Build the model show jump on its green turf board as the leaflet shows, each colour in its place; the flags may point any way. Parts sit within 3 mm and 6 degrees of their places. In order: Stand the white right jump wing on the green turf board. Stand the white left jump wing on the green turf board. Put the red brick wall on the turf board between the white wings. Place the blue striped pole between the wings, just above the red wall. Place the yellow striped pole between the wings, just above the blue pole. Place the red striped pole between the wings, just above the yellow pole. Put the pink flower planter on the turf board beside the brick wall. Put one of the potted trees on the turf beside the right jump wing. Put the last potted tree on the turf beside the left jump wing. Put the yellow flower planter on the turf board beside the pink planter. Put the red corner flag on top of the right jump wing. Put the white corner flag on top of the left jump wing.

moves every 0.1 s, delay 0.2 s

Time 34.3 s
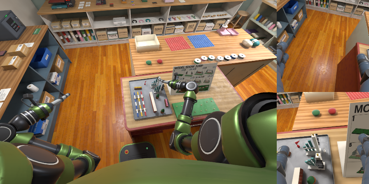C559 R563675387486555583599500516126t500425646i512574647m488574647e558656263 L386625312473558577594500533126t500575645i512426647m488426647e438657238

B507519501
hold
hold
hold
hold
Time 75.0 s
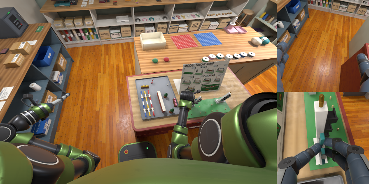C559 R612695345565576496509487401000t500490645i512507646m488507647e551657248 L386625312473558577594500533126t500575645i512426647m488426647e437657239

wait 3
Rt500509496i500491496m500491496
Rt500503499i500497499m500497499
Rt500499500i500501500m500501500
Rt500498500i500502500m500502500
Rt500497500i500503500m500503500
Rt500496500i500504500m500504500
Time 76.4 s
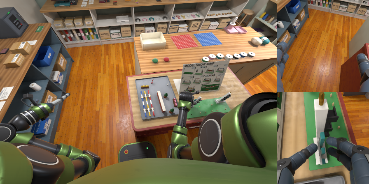C559 R612698345565576496509487401021t500479645i512517646m488518647e551657248 L386625312473558577594500533126t500575645i512426647m488426647e437657239

hold
R500494499
R500488499
R500480499
R500472499
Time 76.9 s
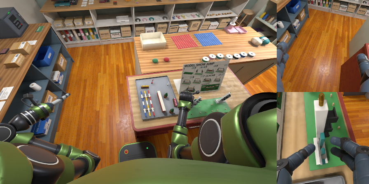C559 R612697345565576496509487401027t500477645i512522647m488522647e551657248 L386625312473558577594500533126t500575645i512426647m488426647e437657239

R500459499
R500447499t500495501i500505500m500505500
R500441499500497501500t500494501i500506500m500506500
R498441499499493503500i500506500
R493449499498487505500t500497500
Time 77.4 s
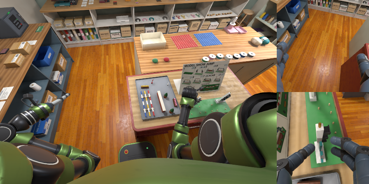C559 R612682345565576496509487401031t500475645i512523647m488524647e552657250 L386625312473558577594500533126t500575645i512426647m488426647e437657239

R486457499497483506500
R478468500497479507500
R472477502497477507500
R467488504497477507500
R465496505496477507500
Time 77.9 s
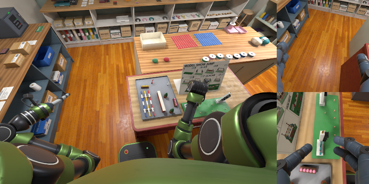C559 R607664346559580507530486406040t500471646i512528647m488528647e553657254 L386625312473558577594500533126t500575645i512426647m488426647e437657239

R464505506496477507500
R465512506496476507500
R467517506496476507500
R468520505496476507500
R469522505496476507500
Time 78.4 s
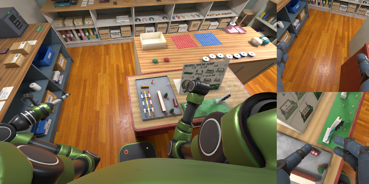C559 R592664349547586520560485422040t500471646i512528647m488528647e553657253 L386625312473558577594500533126t500575645i512426647m488426647e437657239

R470524505497476506500
R471526505497476506500
R471526505497476506500
R471527504496476506500
R471527503496476505500
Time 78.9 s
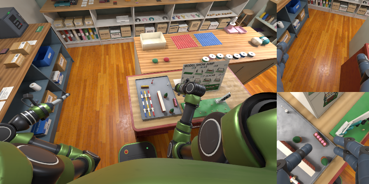C559 R578675352530591529586488450040t500471646i512528647m488528647e552657251 L386625312473558577594500533126t500575645i512426647m488426647e437657239

R471527502496476504500
R471528501497476504500
R470528501497476504500
R470529500497476504500
R470528500497476503500
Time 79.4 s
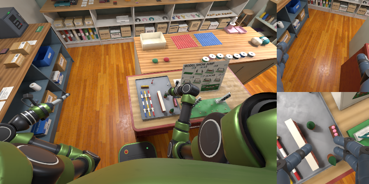C559 R567686353516594531597491479040t500471646i512528647m488528647e552657252 L386625312473558577594500533126t500575645i512426647m488426647e437657239

R472527499497478502500
R475524499498482502500
R479520498498486501500
R486513498
hold
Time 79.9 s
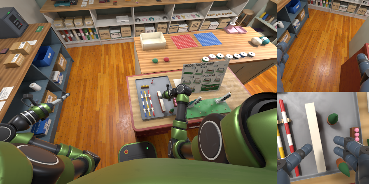C559 R555697353503595531599494509040t500471646i512528647m488528647e553657254 L386625312473558577594500533126t500575645i512426647m488426647e437657239

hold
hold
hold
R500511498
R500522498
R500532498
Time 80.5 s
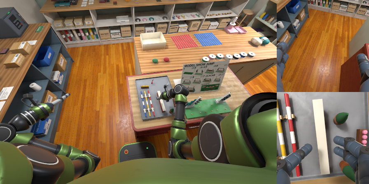C559 R552699353501595530599494514040t500471646i512528647m488528647e553657255 L386625312473558577594500533126t500575645i512426647m488426647e437657239

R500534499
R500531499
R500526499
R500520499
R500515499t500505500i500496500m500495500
